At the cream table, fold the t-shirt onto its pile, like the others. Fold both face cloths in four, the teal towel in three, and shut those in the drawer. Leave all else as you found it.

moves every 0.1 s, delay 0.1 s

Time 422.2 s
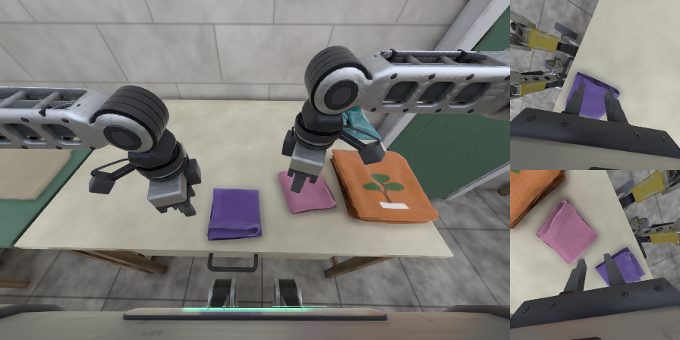C552 R524579303500600500466500406034e596525296 L461583295501600500469500595036e388527281 E500552

L478486516500490501500
L488494509
L496498503
L499500500500500500500
L500500500
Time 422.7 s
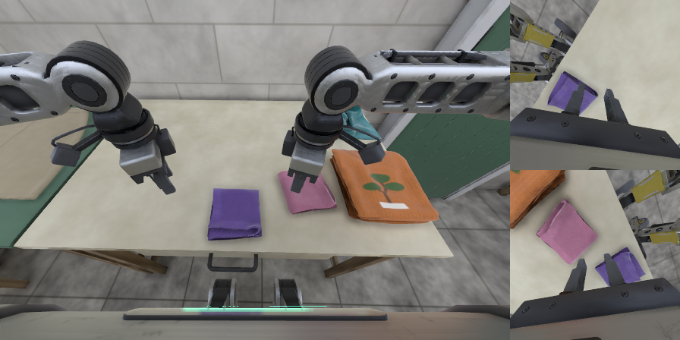C552 R524579303500600500465500406034e596525296 L453578301500600499458501591036e385525277 E500552

B500500501
B500500509
B500500523
R499500500 B500500540
B500500553
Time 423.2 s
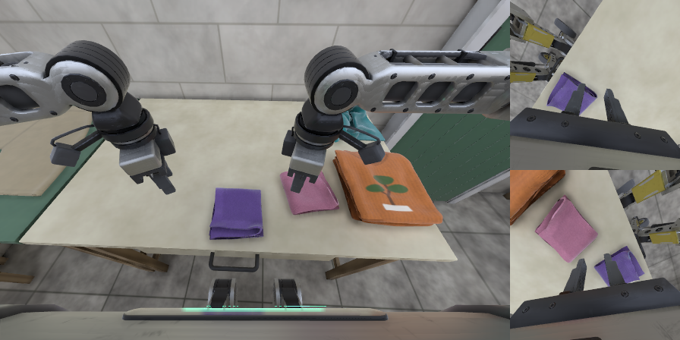C552 R524579303500600500466500406034e594525298 L453578301500600499458501591036e384525275 E500552

L499501499 B500500563
R499500500 L499500499500499500500e498497498 B500500568
Le499497499 B500500569
B500500564
B500500555
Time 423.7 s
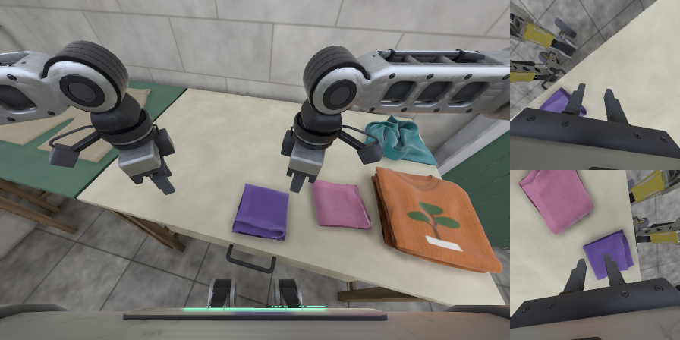C552 R524580303500600500465500406034e594525299 L453578300500600499457501590036e384525274 E500552

B500500543
R501500500 B500500528
L501500501 B500500512
R502500500 L501500501500501500500
hold
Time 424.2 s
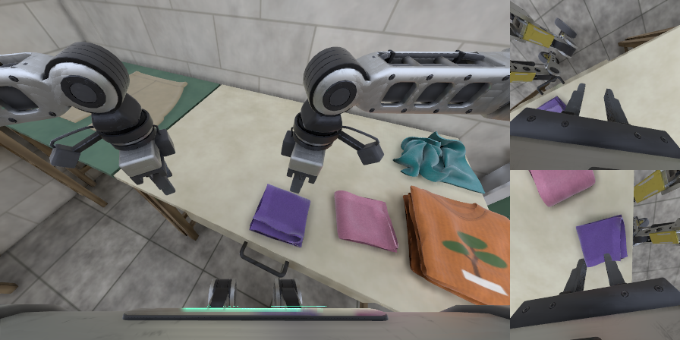C552 R524580303500600500465500406034e596525296 L453578301500600499457501590036e385525277 E500552

R500500500
hold
hold
hold
R511498501
R523496503
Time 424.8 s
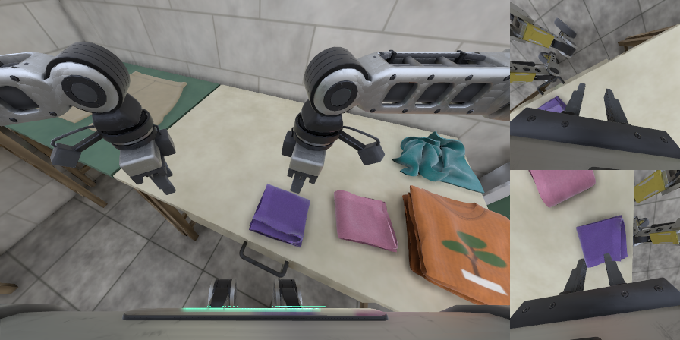C552 R524580303500600500466500406034e598525295 L453578301501600499458501591036e385525277 E500552

R537494505500501500500
R546492506
R550492506500501500500
R551494506500502500503
R551495506
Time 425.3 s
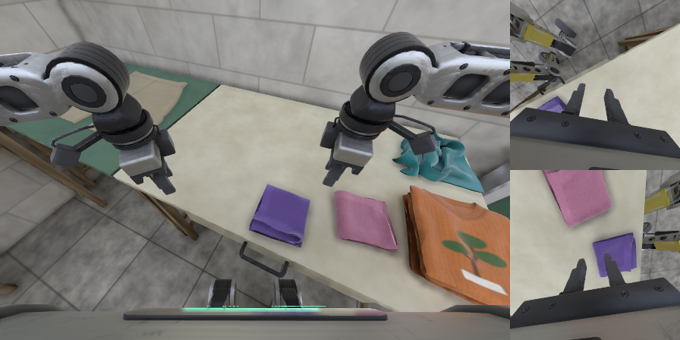C552 R547576306499600500464500407034e616525278 L453578301501600499458501591036e385525277 E500552

R551495506500501499500
R551496506500501499500
R551497506
R551498506500502500500
R551499506
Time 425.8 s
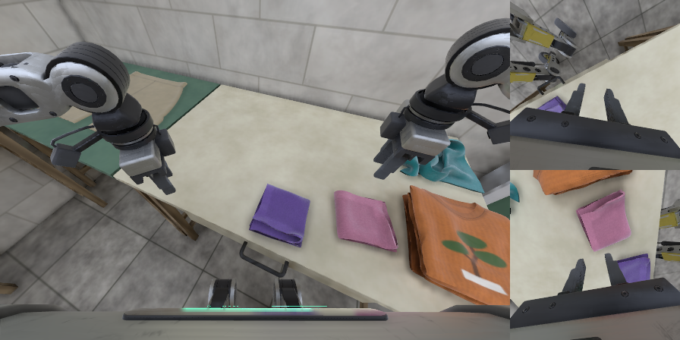C552 R574574309499600500462500408037e627527257 L453578301501600499458501591036e385525277 E500552

R551499506500501499500
R551500506
R552501505501501499500
R553501505502500499500
R555502505502500499500
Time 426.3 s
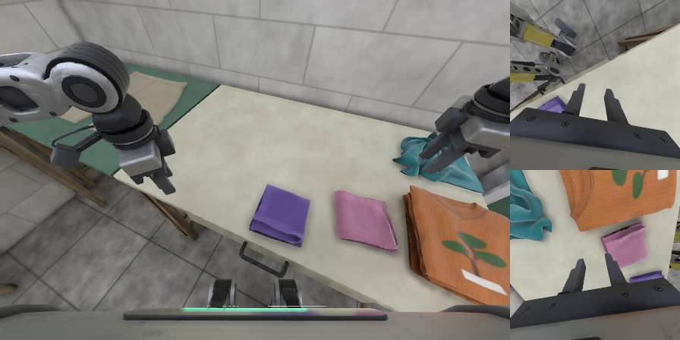C552 R602574312500600501460500408037e630528245 L453578301501600499458501591036e385525277 E500552

R555504505502500499500
R554505505
R554506504502500498500
R553507505
R551508505502500499500
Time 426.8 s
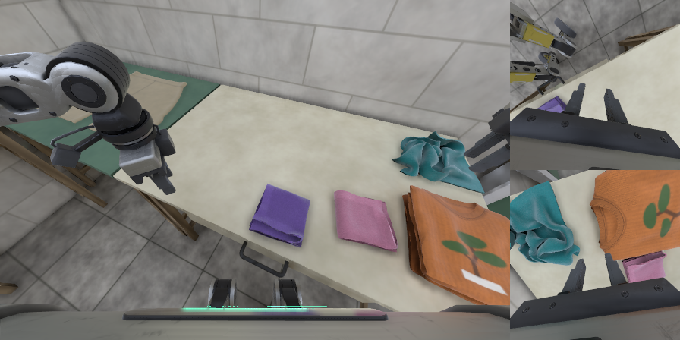C552 R632577315501600504460504408037e630528241 L453578301501600500458501591036e385525277 E500552

R547509506502500499500
R544510507
R540514507501500499500e498499516 Le500500499
R537520508e498500519
R533530508e496504523
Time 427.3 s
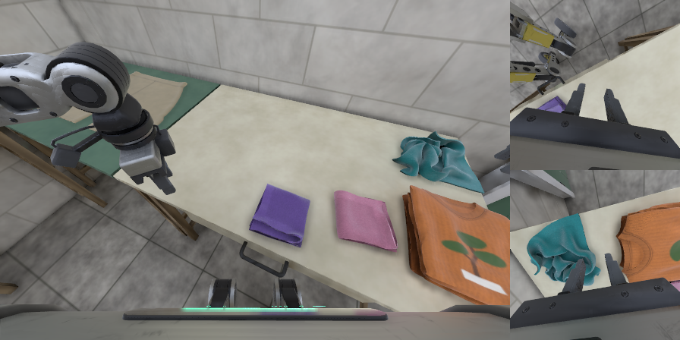C552 R656583318502600506460506409037e629529249 L453578301501600500458501591036e385526277 E500552

R529539509e492508526
R522537507
R515528506501500499500
R507516503
hold
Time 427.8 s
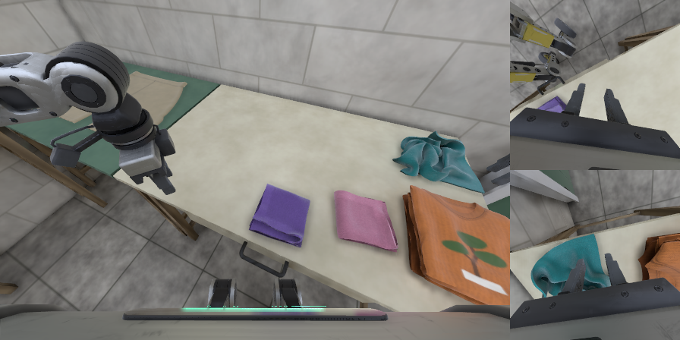C552 R669599321502600506460507409037e626533260 L453578301500600500458501591036e385525277 E500552

hold
R500500501
hold
hold
R503503500
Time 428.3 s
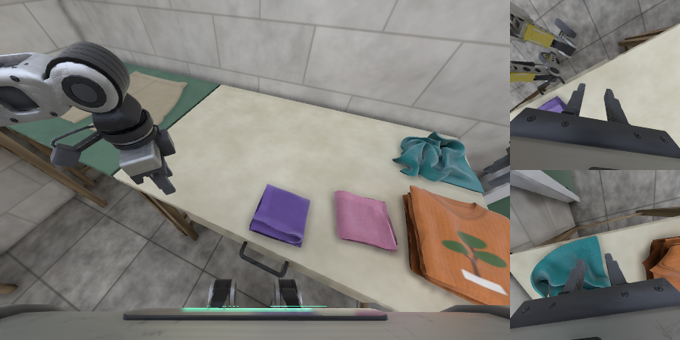C552 R669600322503600507460507409037e626533260 L453578301500600499458501591036e385525277 E500552

R506508500
R508513500501499499500
R508516501
R507518501
R504519501
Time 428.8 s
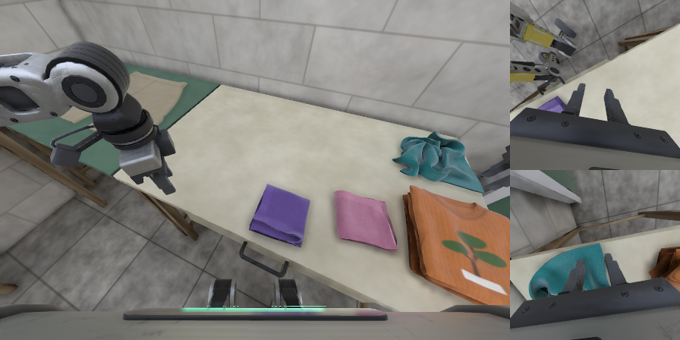C552 R673607322503600507461508408037e623537266 L453578301501600500458501591036e385525277 E500552

R503516501
R502512500
R500507500
R500502500
hold
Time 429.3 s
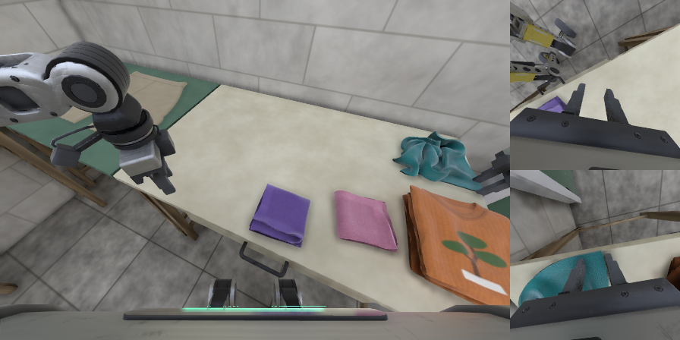C552 R673612322503600508461508408037e620541270 L453578301500600499458501591036e385525277 E500552

hold
R500501500
R500502500
R500503500
R500504500
R500504500
R500504501
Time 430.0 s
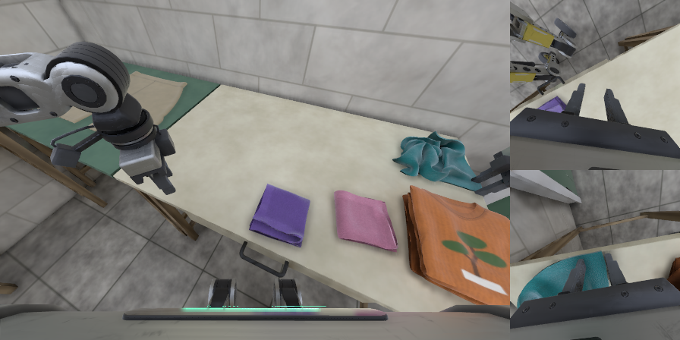C552 R673614322503600508461508408037e619542271 L453578301501600500458501591036e385525277 E500552

R501504501
hold
hold
hold
R500504501500500500496
